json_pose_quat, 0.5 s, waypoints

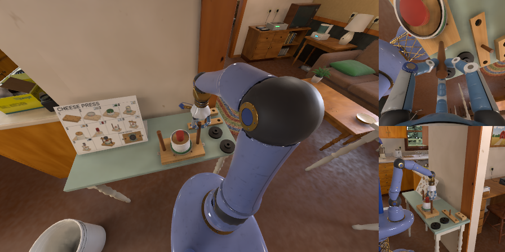R 426 21 208, 1 0 -100, 59 -81 1, 15, tips 0 -15 146, 13 8 146, -14 8 146. Base. Camera 16 139 716, 63 -10 -77, -16 -99 0
{"arm": {"position": [0.426, 0.021, 0.208], "rotation": [0.003, 0.950, 0.312, 0.006], "gripper": 0.015, "thumb": [0.000, -0.015, 0.146], "index": [0.013, 0.008, 0.146], "middle": [-0.014, 0.008, 0.146]}, "base": [0.000, 0.000, 0.000]}

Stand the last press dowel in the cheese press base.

{"arm": {"position": [0.426, 0.021, 0.193], "gripper": 0.000, "thumb": [0.000, -0.009, 0.143], "index": [0.003, 0.003, 0.141], "middle": [-0.006, 0.003, 0.141]}}
